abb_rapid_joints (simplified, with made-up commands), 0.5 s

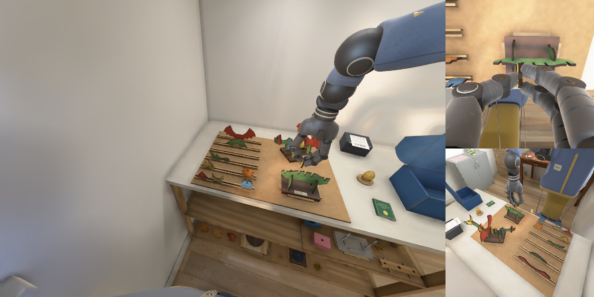R joints 135 33 -125 124 -63 26 -93, 624 -157 181, -1 0 -100, -4 -100 0, 0, tips 0 -11 175, 15 10 178, -15 11 177. Torso joints 574. Base. Camera 136 20 580, 73 23 -64, 29 -96 0
MoveAbsJ [134.8,33.4,-125.1,123.5,-63.5,26.5,-92.7], v10, fine, tool0;
g_MoveTo 0.0;
Set_thumb [0.0,-11.2,175.5];
Set_index [15.2,10.3,177.5];
Set_middle [-15.2,11.2,177.2];
Set_torso [573.7];
Set_base [0.0,0.0,0.0];

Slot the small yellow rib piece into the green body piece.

MoveAbsJ [133.2,34.0,-125.9,124.2,-62.9,23.7,-95.8], v50, fine, tool0;
Set_thumb [0.0,15.6,159.9];
Set_index [15.2,-11.7,167.3];
Set_middle [-15.2,-9.9,166.5];
Set_base [0.0,-0.1,0.0];
